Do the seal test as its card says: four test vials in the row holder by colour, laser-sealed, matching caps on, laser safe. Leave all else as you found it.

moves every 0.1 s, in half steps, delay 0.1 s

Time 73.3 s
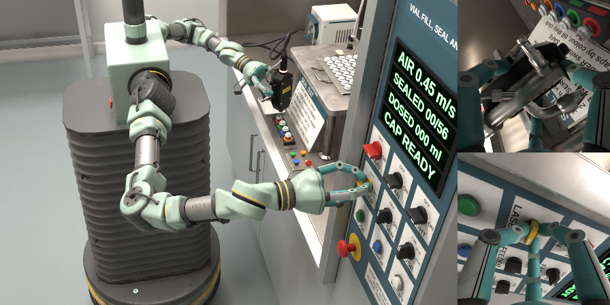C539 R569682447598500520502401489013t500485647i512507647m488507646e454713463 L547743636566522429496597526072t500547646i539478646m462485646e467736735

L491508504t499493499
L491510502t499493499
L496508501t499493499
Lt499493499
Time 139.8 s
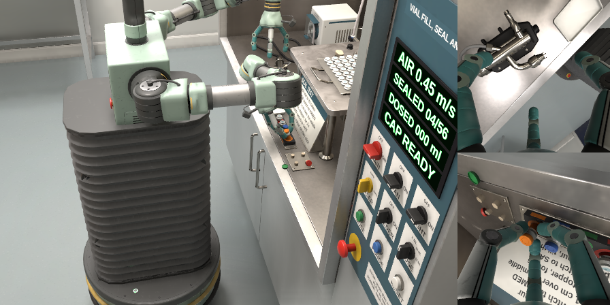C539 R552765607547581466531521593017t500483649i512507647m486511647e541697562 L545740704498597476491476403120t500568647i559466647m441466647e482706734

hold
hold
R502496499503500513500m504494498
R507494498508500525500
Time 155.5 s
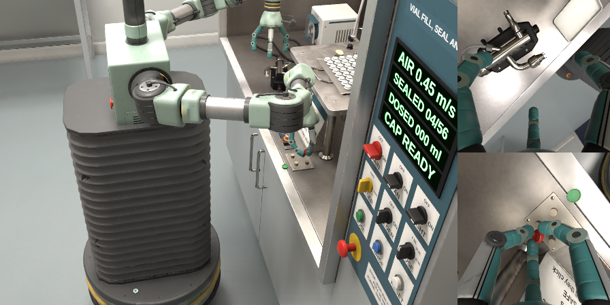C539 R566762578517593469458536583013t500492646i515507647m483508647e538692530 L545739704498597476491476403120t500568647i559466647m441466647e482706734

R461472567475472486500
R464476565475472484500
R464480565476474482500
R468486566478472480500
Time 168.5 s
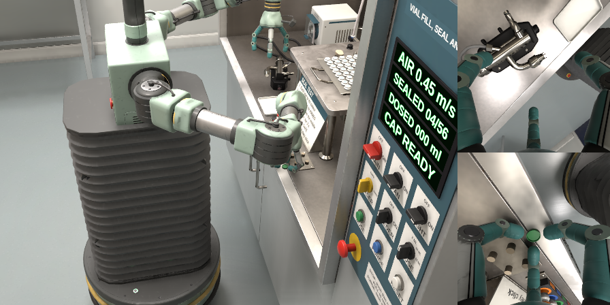C539 R550775572500600500434500575030t500477633i519512632m480511633e529701506 L545739704498597476491476403120t500568647i559466647m441466647e482706734

R498506500
R498496500t500499500
hold
hold
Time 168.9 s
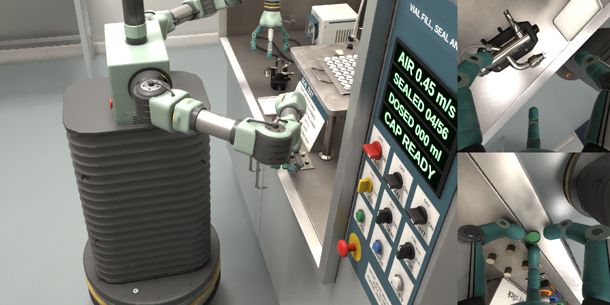C539 R550775572500600500434500575029t500478632i519512632m480511633e529702506 L545739704498597476491476403120t500568647i559466647m441466647e482706734

hold
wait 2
R498498500
R498500500
R496502499
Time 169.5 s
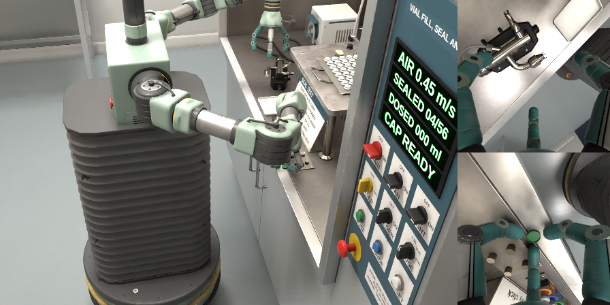C539 R550775572500600500434500575030t500477632i519512632m480511633e529701506 L545739704498597476491476403120t500568647i559466647m441466647e482706734

R496502499
R499504498
R499504498t500500501
R498498500
hold
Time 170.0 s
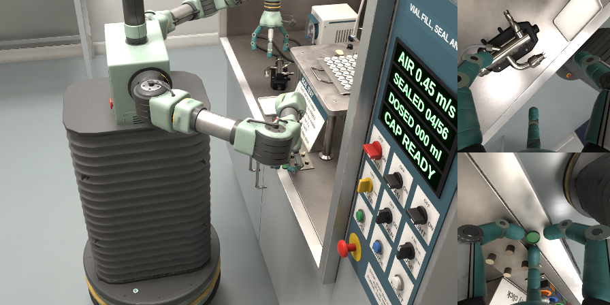C539 R549776572500600500434500575029t500478632i519512632m480512633e529702506 L545739704498597476491476403120t500568647i559466647m441466647e482706734

Rt500499501
Rt500499501
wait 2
R500498498t500504501i497498501m504498500
Rt500505500i496498500
Rt500505500i496497500m505497500
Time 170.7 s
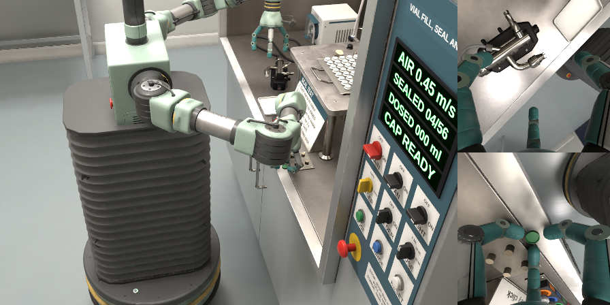C539 R549776572500600500434500575030t500477633i519512632m480511633e529702506 L545739704498597476491476403120t500568647i559466647m441466647e482706734

Rt500504500i496497500m505497500
Rt500504500i496497500m505497500
Rt500504500i496498500m505497500
Rt500500499i498499499m502499499
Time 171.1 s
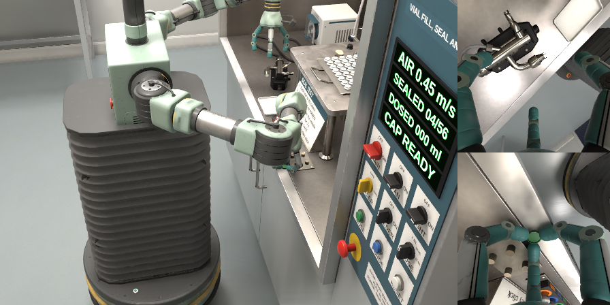C539 R550776572500600500434500575017t500484633i515508633m486508633e529702506 L545739704498597476491476403120t500568647i559466647m441466647e482706734

R498500500t500502497i496498496m504498496
Ri495497496m505497495
Ri496498497m504498496
Rt500502499i496498498m504498498
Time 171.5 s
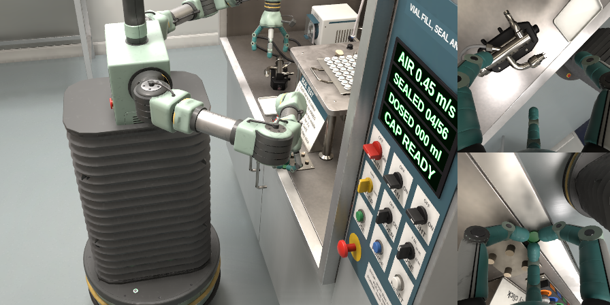C539 R550776572500600500434500575015t500484632i514508632m487507633e529702506 L545739704498597476491476403120t500568647i559466647m441466647e482706734

Rm504498498
R498500500
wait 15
R498490500
R498484500
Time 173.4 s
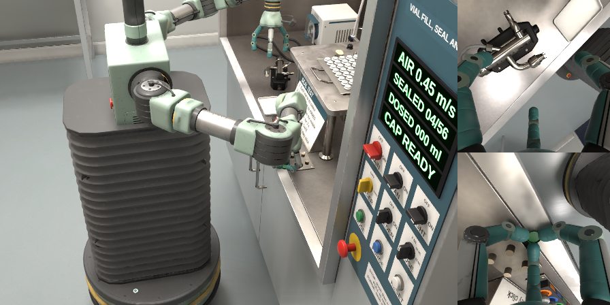C539 R550776572500600500434500575015t500484632i514507632m487507632e529702506 L545739704498597476491476403120t500568647i559466647m441466647e482706734

R498476500
R498476500
R498476500
R498478500
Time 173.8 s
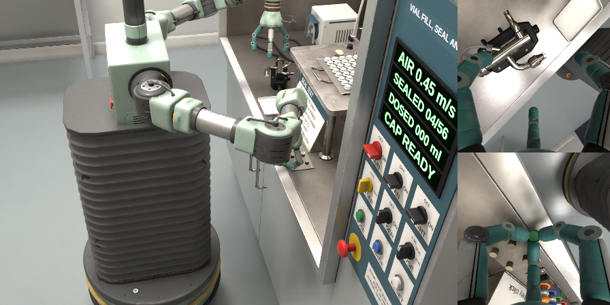C539 R550772572500600500434500575015t500484632i514507632m487507632e529700506 L545739704498597476491476403120t500568647i559466647m441466647e482706734

R499484498
hold
R498496500
hold
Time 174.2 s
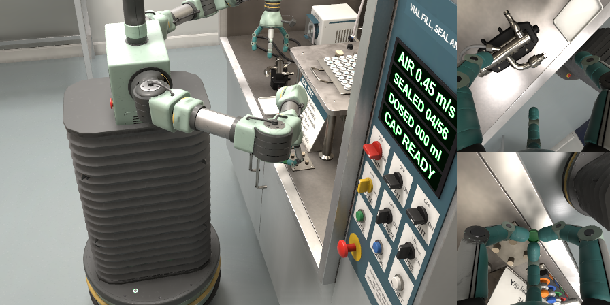C539 R550770572500600500434500575014t500484632i514507632m488507632e528698506 L545739704498597476491476403120t500568647i559466647m441466647e482706734

hold
R498478500
R500462500500502500500
R506456501500510500500
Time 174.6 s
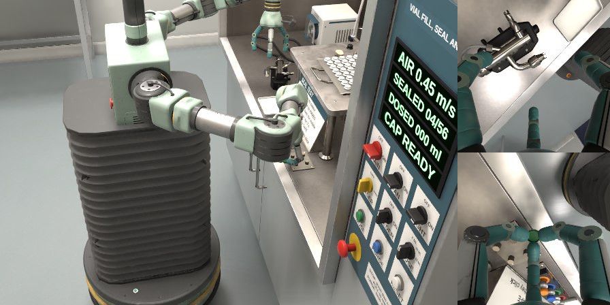C539 R550768572500600500434500575014t500484632i513507632m488507632e528698506 L545739704498597476491476403120t500568647i559466647m441466647e482706734

R514466501498520500500
R520478503498530500500
R526486504500536500500
R528490505500540500500
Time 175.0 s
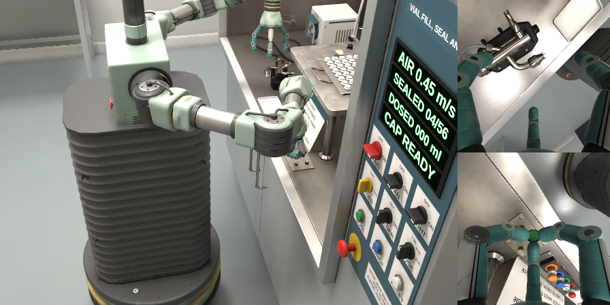C539 R553762573500600500445500583014t500484632i513507632m488507632e529695507 L545739704498597476491476403120t500568647i559466647m441466647e482706734

R528492505500540500500
R524498504500536500500
R518506502500528500500
R510518500500518500500
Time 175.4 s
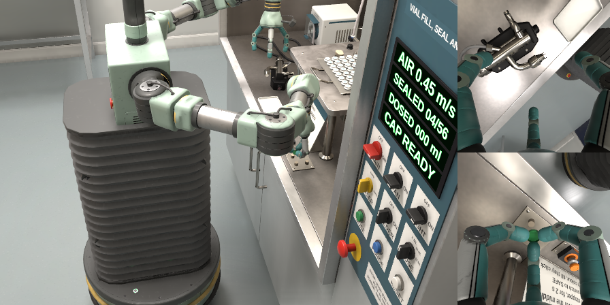C539 R558762574500600500467500594014t500484632i513507632m488507632e530695509 L545739704498597476491476403120t500568647i559466647m441466647e482706734

R504528501
R500522500
Ri497497498m502498499
hold
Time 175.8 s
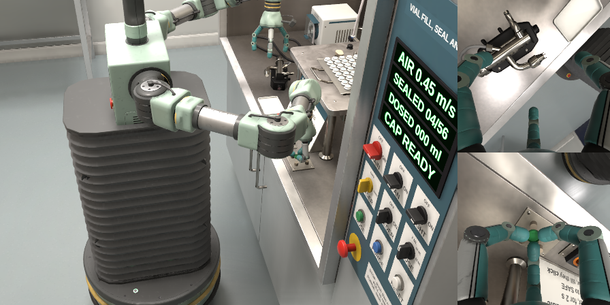C539 R559766574499600500472500596014t500484632i513507632m488507632e531698510 L545739704498597476491476403120t500568647i559466647m441466647e482706734

hold
R498500500
R498506500
R498510500
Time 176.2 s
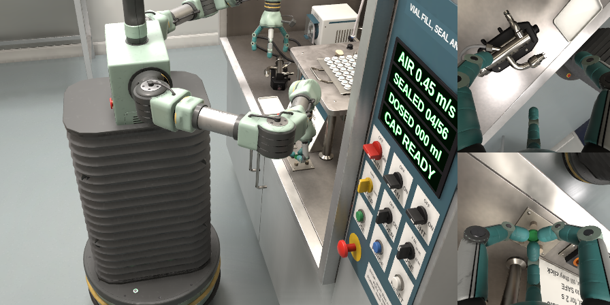C539 R559766574500600500472500596014t500484632i513507632m488506632e531699510 L545739704498597476491476403120t500568647i559466647m441466647e482706734

R498510500
R498510500
R498510500
R498510500
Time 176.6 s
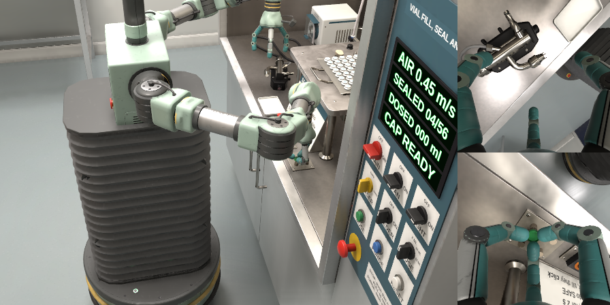C539 R559769574499600500472500596014t500484632i513507632m488506632e531700510 L545739704498597476491476403120t500568647i559466647m441466647e482706734

R498508500
R499506498
R499506498
R499506498
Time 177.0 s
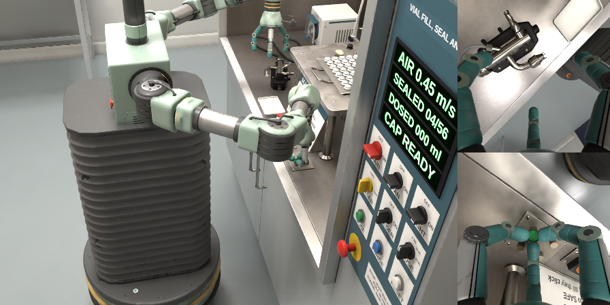C539 R559771574499600500472500596014t500484632i513507632m488506632e531701510 L545739704498597476491476403120t500568647i559466647m441466647e482706734

R498506500
R498498500
hold
hold
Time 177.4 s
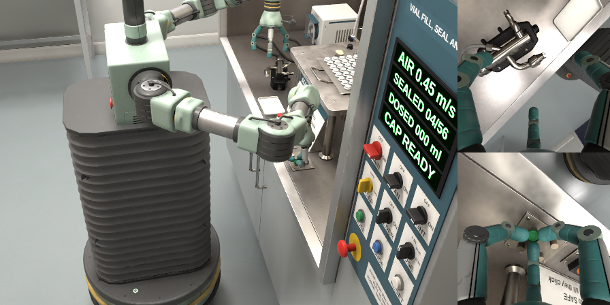C539 R559771574500600500472500596014t500484632i513506632m488506632e531702510 L545739704498597476491476403120t500568647i559466647m441466647e482706734

hold
hold
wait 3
R498502500
R498504500
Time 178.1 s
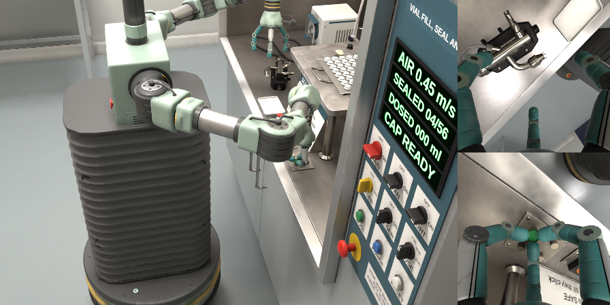C539 R559771574500600500472500596014t500484632i513506632m488507632e531701510 L545739704498597476491476403120t500568647i559466647m441466647e482706734

hold
R498498500
hold
hold
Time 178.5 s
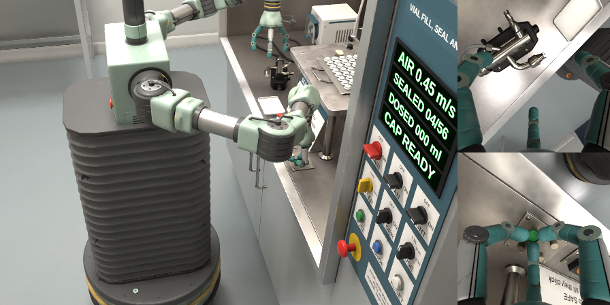C539 R559771574500600500472500596014t500484632i513506632m487507632e531702510 L545739704498597476491476403120t500568647i559466647m441466647e482706734

hold
hold
hold
hold
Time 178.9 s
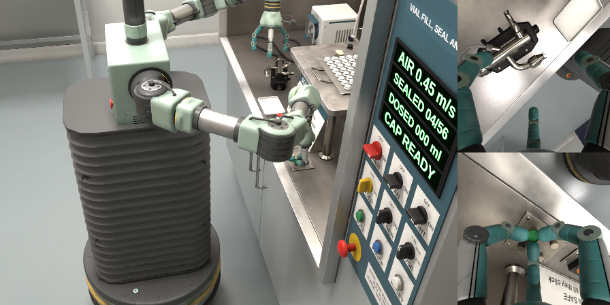C539 R559771574500600500472500596014t500484632i513506632m487507632e531702510 L545739704498597476491476403120t500568647i559466647m441466647e482706734

R497500497
R497502497
R498504500
R498498500
hold
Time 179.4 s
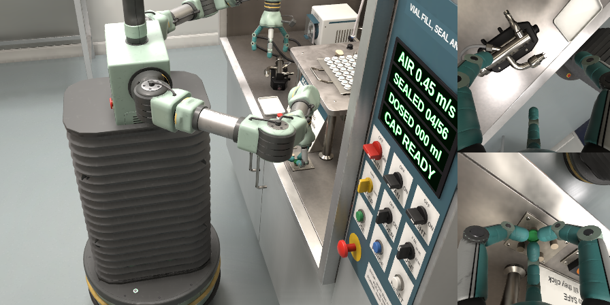C539 R559771574500600500472500596015t500484632i513506632m487507632e531702510 L545739704498597476491476403120t500568647i559466647m441466647e482706734

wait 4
Rt500503498i498498498
Rt500502499i499499499m501499499
Rt500499500i501500500m499500500
Rt500498500i501501500m498501500
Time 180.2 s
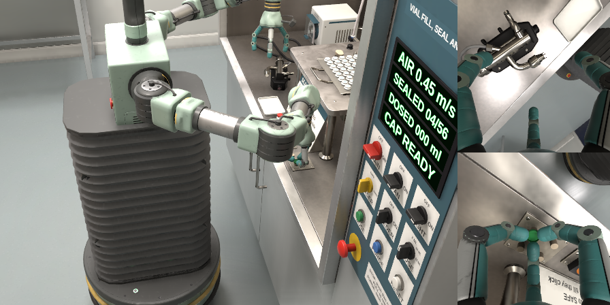C539 R559771574500600500472500596015t500484632i514506632m487507632e531702510 L545739704498597476491476403120t500568647i559466647m441466647e482706734

Rt500497500i503502500m497502500
Rt500495500i505503500m495503500
Rt500492500i508505500m492505500
hold
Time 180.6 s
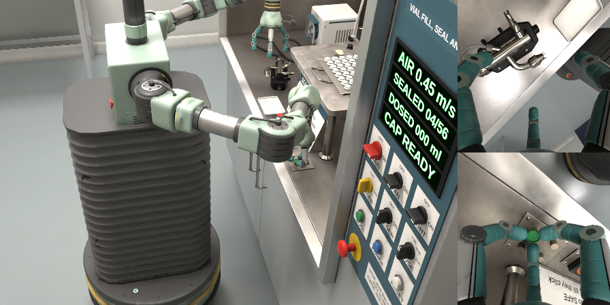C539 R559771574499600500472500596021t500480632i516508632m484508632e531702510 L545739704498597476491476403120t500568647i559466647m441466647e482706734

hold
Ri502502500m498502500
hold
R498486500
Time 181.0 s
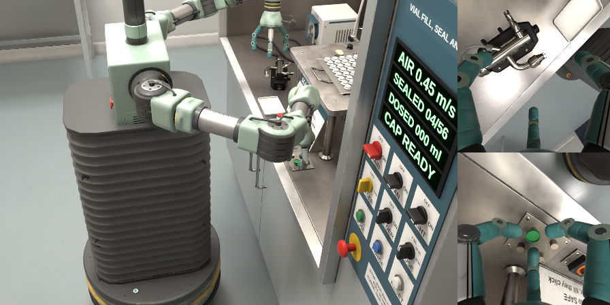C539 R559771574499600500472500596036t500474632i523512632m478513632e531702510 L545739704498597476491476403120t500568647i559466647m441466647e482706734

R498468500
R498448500
R498438500
R494440499
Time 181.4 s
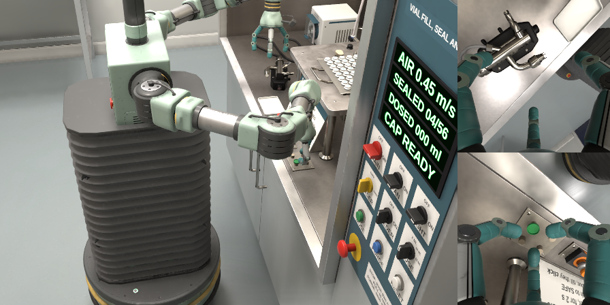C539 R559767574500600500472500596036t500474632i523513632m477513632e531699510 L545739704498597476491476403120t500568647i559466647m441466647e482706734

R490452498
R490468498
hold
hold
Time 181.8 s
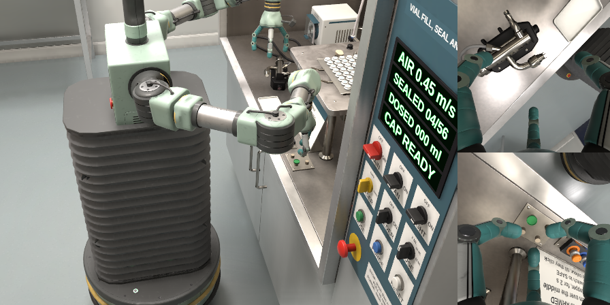C539 R558757574500600500472500596036t500474632i523513632m477513632e530694509 L545739704498597476491476403120t500568647i559466647m441466647e482706734

hold
Rt500500501i500500501m500500501
Rt500493507i506504507m493504507
Rt500476514i522513515m478513515
Rt500461514i535521514m465520514
Rt500459507i539523506m461522506
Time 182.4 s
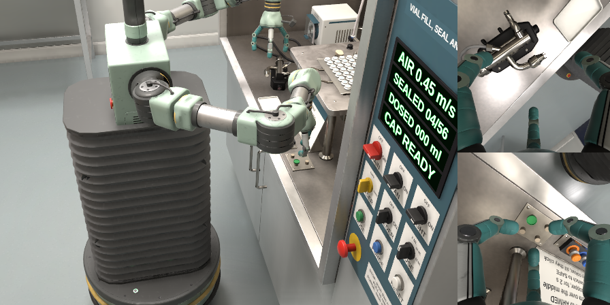C539 R558757574500600500472500596055t500464641i531518641m469518641e530694509 L545739704498597476491476403120t500568647i559466647m441466647e482706734

Rt500468500
Ri514508498m486508498
hold
Rm498501499
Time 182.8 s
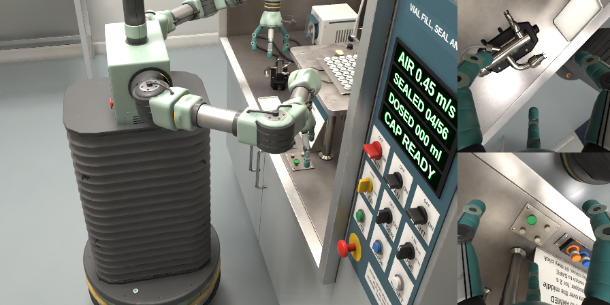C539 R558757574499600500472500596142t500420647i569540647m431540647e530694509 L545739704498597476491476403120t500568647i559466647m441466647e482706734

Rt500506500i495497500m504498500
Rt500513500i490494500m510494500
Ri490494500m510495500
Rt500509499i491495499m509495499
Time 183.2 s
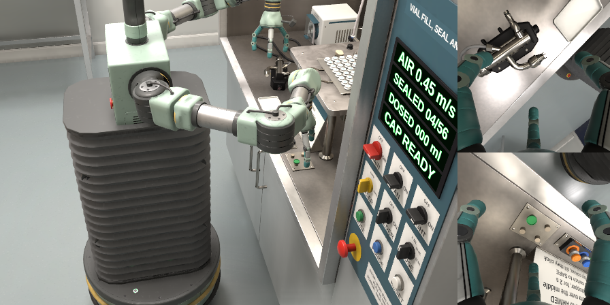C539 R558757574499600500472500596140t500422647i567539647m432539647e530694509 L545739704498597476491476403120t500568647i559466647m441466647e482706734

Rt500506499i491495499m509495499
Rt500505500i490494500m509495500
Rt500505500i489494500m510494500
Rt500506500i489494500m510494500
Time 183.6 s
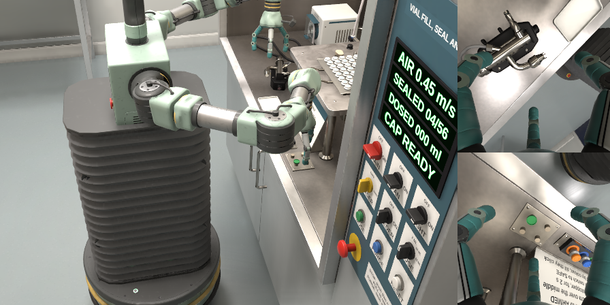C539 R558757574500600500472500596112t500435646i555532646m445532647e530694509 L545739704498597476491476403120t500568647i559466647m441466647e482706734

Rt500508500i490494500m510494500
Rt500508500i490494500m510494500
Rt500509500i490494500m510494500
Rt500509500i490494500m510494500
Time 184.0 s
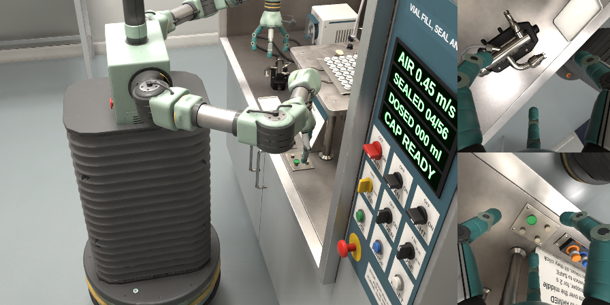C539 R558757574500600500472500596084t500444647i540523647m458524647e530694509 L545739704498597476491476403120t500568647i559466647m441466647e482706734

Rt500508500i490494500m511494500
Rt500512500i490494500m511494500
Rt500512500i490494500m511494500
Rt500512500i496497500m505497500
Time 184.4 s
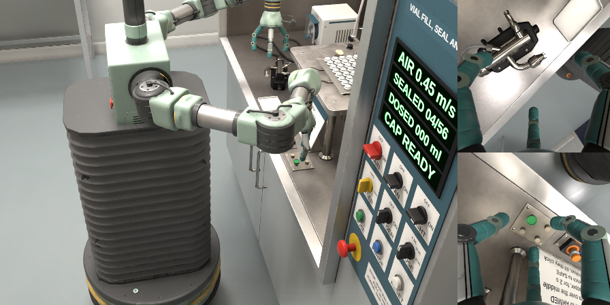C539 R558757574500600500472500596061t500454647i530517647m469518647e530694509 L545739704498597476491476403120t500568647i559466647m441466647e482706734

Rt500512500i496498500m505497500
Rt500506500i499499500m502499500
Rt500503499i493496498m507496498
Rt500504500i499499500m501499500
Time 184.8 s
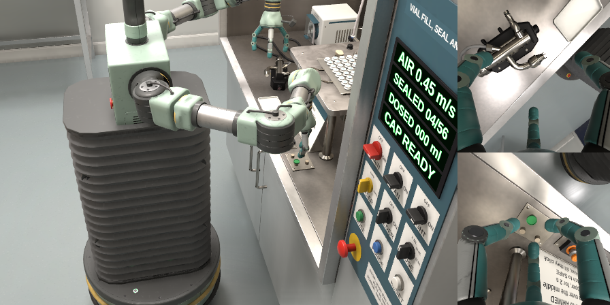C539 R558757574500600500472500596038t500471647i523513647m478513647e530694509 L545739704498597476491476403120t500568647i559466647m441466647e482706734

Rt500504499i497498499m504498499
Rt500507498i493496497m507496497
R498492500499502498500t500501500i499500500m500500499
R493476502495508488500t500500501i503502501m496502501
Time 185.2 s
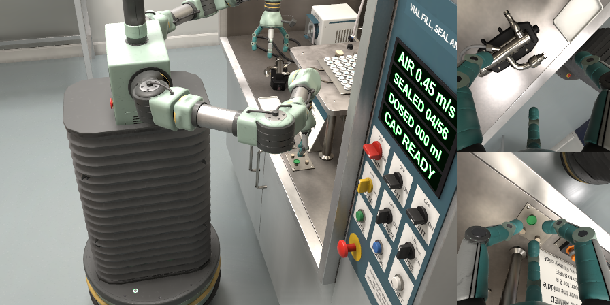C539 R558757574500600500472500596027t500475645i518510645m483510645e530694509 L545739704498597476491476403120t500568647i559466647m441466647e482706734

R490460508489514479500i505503502
R486460509486518474500
R486470509484518473500
R486486509484518473500
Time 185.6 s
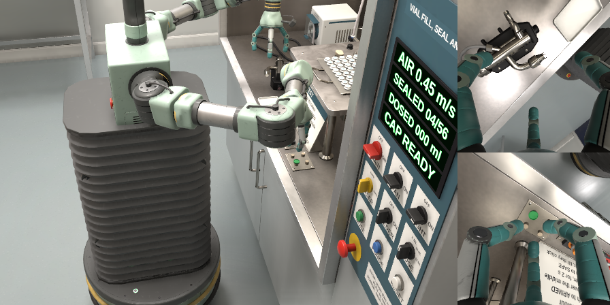C539 R557752575510599494479508598032t500475646i520512646m480512646e531689511 L545739704498597476491476403120t500568647i559466647m441466647e482706734

R487498509485520470500
R486514509487520468500
R486528509487520468500
R486544509489518471500
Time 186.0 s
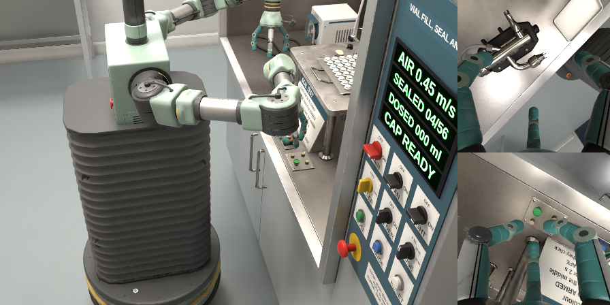C539 R555751576525595483492519598032t500475646i521512646m479512646e533686517 L545739704498597476491476403120t500568647i559466647m441466647e482706734

R487552509490516473500
R488554507493512476500
R491546504496510481500
R494526501
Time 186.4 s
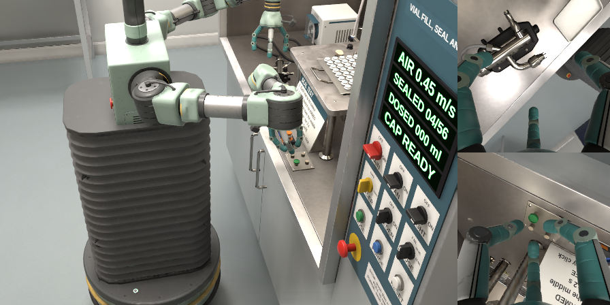C539 R553760578541587472509526596032t500475646i521512646m479512646e537690527 L545740704498597476491476403120t500568647i559466647m441466647e482706734

R496510499499502496500
hold
hold
Ri499500500
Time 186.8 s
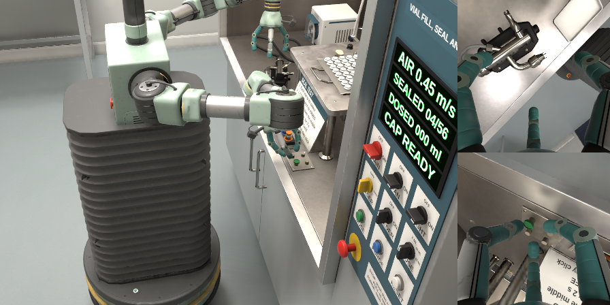C539 R553764578544585471513527596032t500475646i521512646m479512646e538692530 L545739704498597476491476403120t500568647i559466647m441466647e482706734

Ri497498500
Ri493496497
Ri493496497
Ri493496497
Ri493496496
Ri494496496
